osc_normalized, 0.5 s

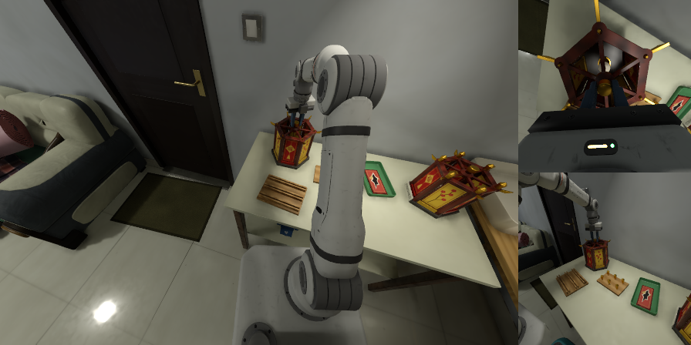R 682 15 217, 1 0 -100, 27 -96 0, 27. Base. Camera -1 154 706, 62 3 -79, 5 -100 0

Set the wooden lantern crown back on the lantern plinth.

[-0.002, 0.000, -0.009, 0.002, 0.002, 0.013, 0.21, 0.000, 0.000, 0.000]
